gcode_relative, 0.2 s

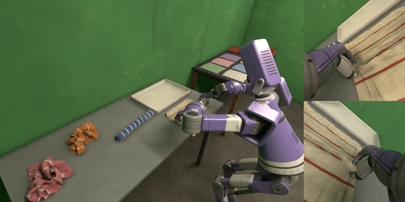R 482 -167 855, 0 0 -100, 100 0 0, 27, tips 15 27 124, 21 68 126, 4 69 125, -13 69 122. L 483 138 855, 1 0 -100, -100 0 -1, 28, tips 15 -25 124, 21 -68 125, 4 -68 125, -13 -69 122. Base. Camera 20 1061 1702, 53 -64 -56, -75 -66 5

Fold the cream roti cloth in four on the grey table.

T1 G91 G1 X0.0 Y0.0 Z0.0 A0.0 B0.0 C0.0 S15.6
T1 M100 (thumb) 0.7 13.3 -2.3
T1 M100 (index) -0.3 -5.9 -1.7
T1 M100 (middle) 0.0 -3.6 -1.2
T1 M100 (ring) 0.0 -3.0 0.0
T2 G91 G1 X0.0 Y0.0 Z0.0 A0.0 B0.0 C0.0 S13.8
T2 M100 (thumb) 0.6 -13.5 -3.4
T2 M100 (index) -0.5 8.0 -1.7
T2 M100 (middle) 0.1 4.9 -1.6
T2 M100 (ring) 0.0 4.5 0.0
